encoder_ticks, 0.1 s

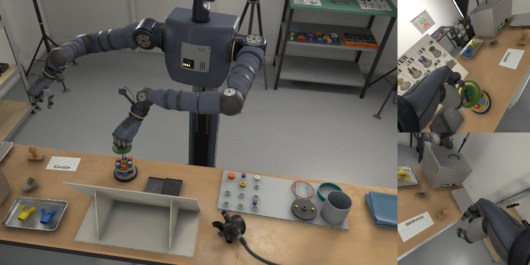R joints -8 72 21 115 44 -93 61, 439 -540 234, 0 0 -100, 64 -77 0, 11, tips 15 28 124, 15 65 125, 6 44 74, -10 40 66, -22 39 60. L joints 85 0 -98 91 49 -66 86, 487 -187 165, -6 -16 -98, -94 34 0, 5, tips 15 -32 124, 16 -59 125, 7 -45 62, -11 -43 56, -22 -42 51. Torso joints 828. Base. Camera 1375 335 1112, -73 -18 -66, -26 96 3
1963,2863,2292,3352,2551,986,2742,11,15,28,124,15,65,125,6,44,74,-10,40,66,-22,39,60,3013,2043,938,3087,2601,1301,3027,5,15,-32,124,16,-59,125,7,-45,62,-11,-43,56,-22,-42,51,828,0,0,2048

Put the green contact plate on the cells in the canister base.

1963,2863,2292,3353,2551,986,2743,11,15,29,124,15,65,126,6,44,73,-10,40,65,-21,39,59,3010,2043,937,3083,2599,1305,3025,0,17,-50,118,19,-41,119,7,-45,62,-11,-43,55,-22,-42,51,828,0,0,2048
